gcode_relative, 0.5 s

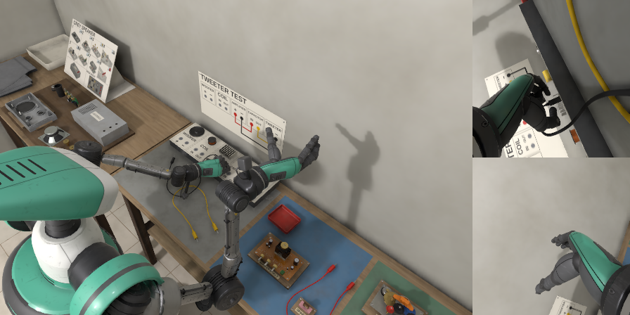R 563 -257 1337, 86 50 12, 51 -86 -5, 96, tips 15 -12 123, 21 106 124, 4 106 125, -13 107 122, -28 104 102. L 672 135 858, 82 47 -32, -49 87 2, 16, tips 17 -25 106, 17 -69 108, 7 -44 73, -10 -40 64, -21 -38 58. Base. Camera 6 -599 1940, 49 47 -73, 70 -72 1

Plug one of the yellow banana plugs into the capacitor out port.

T2 G91 G1 X-15.6 Y-9.2 Z8.2 A0.0 B0.0 C0.0 S16.2
T2 M100 (little) -0.6 -1.6 1.5
